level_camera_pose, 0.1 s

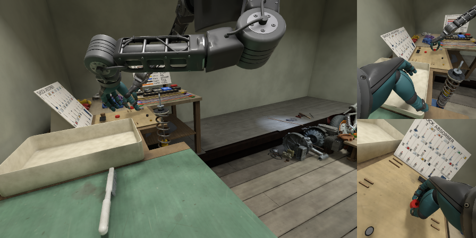R -327 287 1071, 0 100 0, -93 0 -37, 21, tips 15 28 124, 24 64 125, 7 66 126, -10 40 59. L -193 150 578, 30 87 39, 79 0 -61, 91, tips 15 6 124, 21 -99 125, 4 -100 125, -13 -99 121. Base. Camera 1182, -2 35 94, 100 7 0
R418572518500600500407500463021t500500500i500500500m500500500r500500500 L452537395530587539579500439091t500500500i500500500m500500500r500500500 B500500500

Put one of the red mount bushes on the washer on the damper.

R426566508500600500407500462006t502512497i499494498m500494498r500501498 L452537394
